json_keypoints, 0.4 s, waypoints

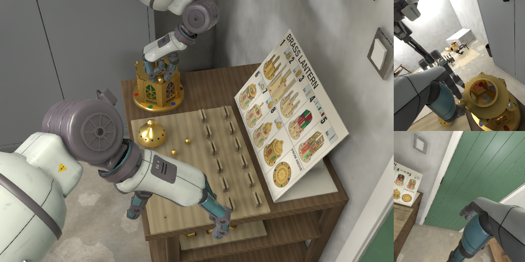R 491 -489 428, 0 -1 -100, 90 -44 0, 119, tips 21 -14 152, 30 130 154, 6 130 155. L 635 155 144, 0 1 -100, 99 -12 0, 7, tips 22 -38 153, 24 -77 155, 9 -55 79. Base. Camera 382 -878 1109, 22 62 -75, 95 -32 2
{"right": {"points": [491.8, -487.7, 548.4, 429.1, -457.8, 428.4, 553.7, -519.3, 428.4], "thumb": [21.3, -13.6, 151.9], "index": [29.9, 129.6, 153.6], "middle": [5.8, 130.3, 154.5]}, "left": {"points": [635.4, 154.2, 263.8, 648.8, 153.7, 143.8, 622.1, 157.0, 143.8], "thumb": [21.7, -38.5, 152.7], "index": [23.9, -76.9, 154.9], "middle": [9.1, -54.8, 79.4]}, "base": [0.0, 0.0, 0.000]}

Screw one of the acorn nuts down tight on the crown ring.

{"right": {"points": [491.9, -486.9, 548.3, 429.2, -457.1, 428.3, 553.9, -518.6, 428.4], "thumb": [21.2, -13.5, 151.9], "middle": [5.7, 130.2, 154.5]}, "left": {"points": [636.6, 155.7, 263.1, 647.4, 166.5, 143.1, 625.3, 146.7, 143.0], "thumb": [21.7, -37.2, 152.7], "index": [22.9, -79.5, 154.9], "middle": [9.1, -54.8, 86.4]}, "base": [0.0, -0.2, 0.000]}
